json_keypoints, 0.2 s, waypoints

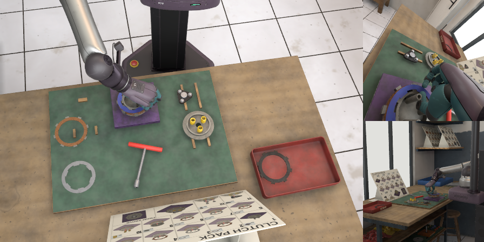R 490 -71 882, 1 5 -100, 15 99 5, 3, tips 18 33 107, 19 57 108, 7 45 63, -10 42 56, -22 42 51. Base. Camera 1056 -9 1949, -42 4 -90, 0 100 4
{"arm": {"points": [489.1, -77.1, 1001.5, 488.4, -82.2, 881.0, 491.7, -59.6, 882.2], "thumb": [17.8, 33.4, 106.6], "index": [19.1, 57.4, 108.4], "middle": [6.6, 45.1, 62.7], "ring": [-10.1, 42.4, 56.0], "little": [-21.7, 41.5, 50.9]}, "base": [0.0, 0.0, 0.000]}

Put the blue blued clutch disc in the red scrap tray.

{"arm": {"points": [489.0, -76.9, 1030.7, 488.7, -80.8, 910.3, 491.7, -61.1, 911.3], "thumb": [18.4, 39.1, 102.8], "index": [19.6, 49.6, 104.1], "ring": [-10.6, 42.1, 56.3], "little": [-21.1, 40.7, 51.7]}, "base": [-0.3, 0.4, 0.000]}
